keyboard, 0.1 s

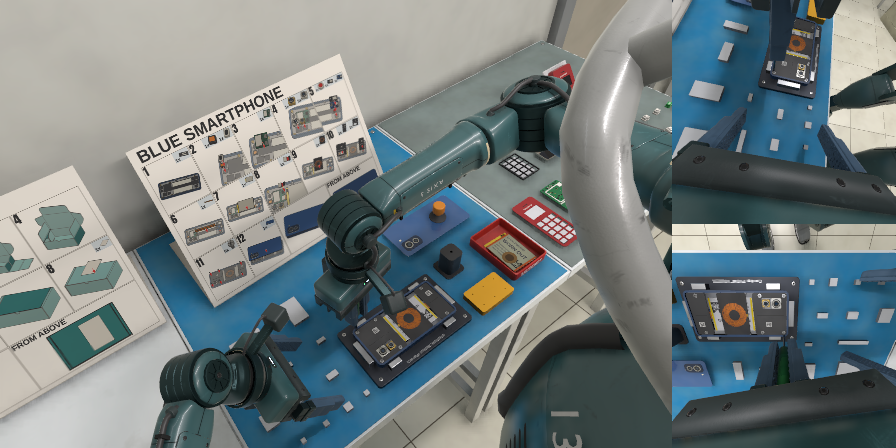R -12 636 384, 0 100 1, -66 1 -75, 12. L -77 658 301, 52 76 37, 58 0 -81, 100. Base. Camera 1525, -5 75 66, 100 7 0

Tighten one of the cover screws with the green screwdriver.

R> w1 q12 x12
